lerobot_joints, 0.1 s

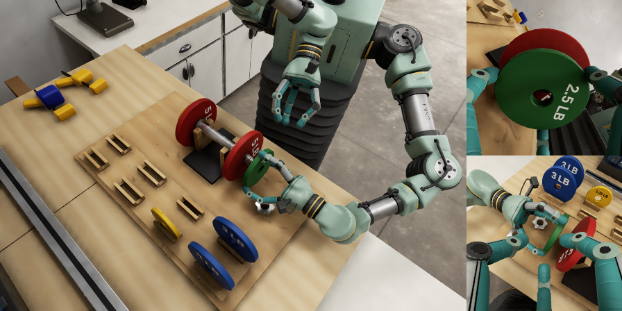R joints 133 4 -101 138 -139 102 26, 403 27 216, 77 8 -64, -8 -97 -22, 46, tips 0 -31 146, 27 16 147, -27 15 146. L joints 66 35 -79 79 -36 73 -117, 498 4 102, -26 -97 0, 0 0 100, 113, tips 0 62 147, 56 -36 146, -55 -35 146. Torso joints 478. Base. Camera 910 119 738, -53 -26 -81, -45 89 1
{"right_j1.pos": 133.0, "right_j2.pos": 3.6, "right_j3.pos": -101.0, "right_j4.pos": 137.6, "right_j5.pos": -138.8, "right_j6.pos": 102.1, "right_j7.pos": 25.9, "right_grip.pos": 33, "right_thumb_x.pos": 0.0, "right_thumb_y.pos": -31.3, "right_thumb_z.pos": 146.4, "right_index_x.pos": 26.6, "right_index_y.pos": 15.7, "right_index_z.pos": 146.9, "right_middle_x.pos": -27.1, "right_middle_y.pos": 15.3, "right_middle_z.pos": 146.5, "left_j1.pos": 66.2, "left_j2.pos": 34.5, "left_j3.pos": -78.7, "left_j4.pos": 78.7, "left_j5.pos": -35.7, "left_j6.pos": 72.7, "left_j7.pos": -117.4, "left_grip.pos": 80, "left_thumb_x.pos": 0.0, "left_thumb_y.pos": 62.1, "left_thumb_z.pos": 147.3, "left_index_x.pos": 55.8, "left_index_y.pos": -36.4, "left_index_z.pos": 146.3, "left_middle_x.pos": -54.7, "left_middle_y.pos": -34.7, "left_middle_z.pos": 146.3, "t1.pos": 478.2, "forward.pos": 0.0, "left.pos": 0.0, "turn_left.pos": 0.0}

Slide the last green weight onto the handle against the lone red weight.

{"right_j1.pos": 133.0, "right_j2.pos": 3.7, "right_j3.pos": -100.9, "right_j4.pos": 137.8, "right_j5.pos": -138.7, "right_j6.pos": 102.2, "right_j7.pos": 26.1, "right_grip.pos": 32, "right_thumb_x.pos": 0.0, "right_thumb_y.pos": -31.5, "right_thumb_z.pos": 146.7, "right_index_x.pos": 26.4, "right_index_y.pos": 15.7, "right_index_z.pos": 146.9, "right_middle_x.pos": -27.5, "right_middle_y.pos": 14.6, "right_middle_z.pos": 146.7, "left_j1.pos": 66.3, "left_j2.pos": 34.6, "left_j3.pos": -78.6, "left_j4.pos": 78.9, "left_j5.pos": -35.5, "left_j6.pos": 72.6, "left_j7.pos": -117.3, "left_grip.pos": 69, "left_thumb_x.pos": 0.0, "left_thumb_y.pos": 34.2, "left_thumb_z.pos": 145.7, "left_index_x.pos": 13.9, "left_index_y.pos": -8.8, "left_index_z.pos": 140.3, "left_middle_x.pos": -13.6, "left_middle_y.pos": -9.2, "left_middle_z.pos": 140.3, "t1.pos": 478.4, "forward.pos": 0.0, "left.pos": 0.0, "turn_left.pos": 0.0}
